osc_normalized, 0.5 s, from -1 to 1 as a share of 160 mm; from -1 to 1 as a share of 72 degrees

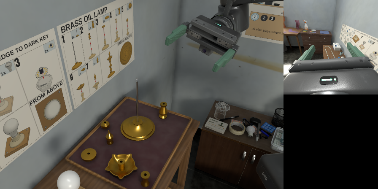R 454 -106 459, 70 71 -7, 70 -68 22, 110. Camera 615 351 693, -9 -80 -59, -99 11 0

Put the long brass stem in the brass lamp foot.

[0.064, -0.162, -0.162, -0.020, 0.049, -0.086, -0.27]
